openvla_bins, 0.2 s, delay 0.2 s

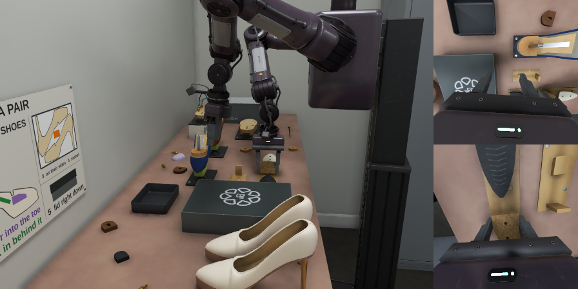R 188 85 1339, 2 96 29, -99 -3 16, 57. L -11 -18 1164, -10 94 33, 27 -29 92, 62. Base. Camera 507, -2 -96 -29

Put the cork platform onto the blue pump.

115 94 121 128 128 128 111 135 136 119 127 191 142 144 128 128 128
